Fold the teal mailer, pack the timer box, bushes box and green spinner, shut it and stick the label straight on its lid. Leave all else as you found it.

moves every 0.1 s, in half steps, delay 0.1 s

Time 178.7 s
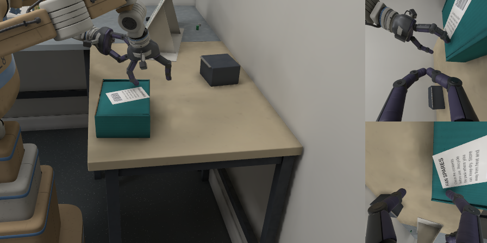C531 R484635533521593532402522500085t500449646i500550647e441567464 L466625558584511447483598494000t500508646i500494646e385600644

hold
hold
hold
R499500498
R499502498
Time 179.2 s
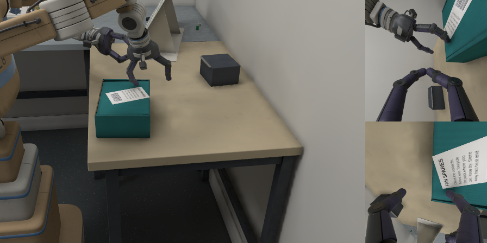C531 R484636533521593532402522500085t500449646i500550647e441567464 L466625557584511447483598494000t500508646i500494646e385600644

hold
R497498497
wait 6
Ri500501500
R499498496
R499498494
R500498492
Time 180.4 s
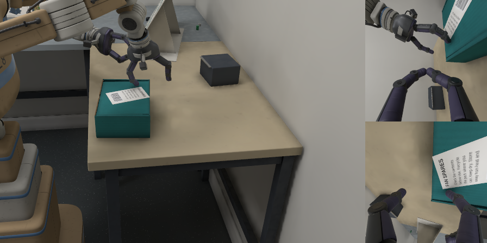C531 R484636533520593532402522500085t500449646i500550647e441568464 L466625557584511447483598494000t500508646i500494646e385600644

hold
R498498493
R498498493
R499498494 Lt500497499
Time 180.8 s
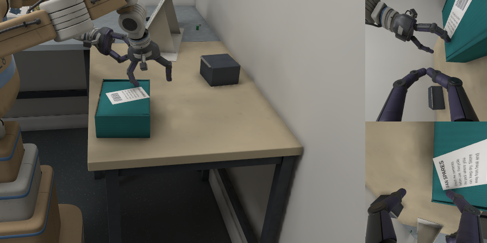C531 R484636532520593532402522500085t500449646i500551647e441568463 L466625557584511447483598494000t500508646i500494646e385600644

hold
R499498496
hold
Lt500498499
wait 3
R497498495
hold
